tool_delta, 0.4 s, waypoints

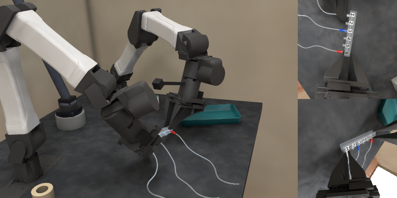R -38 407 710, 46 82 35, 66 -58 48, 5. L 30 386 789, -29 93 -22, -56 2 83, 17. Camera 447, -3 36 93, 100 7 0

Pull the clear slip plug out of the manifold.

R499501503468498500495 L498500500500500500490
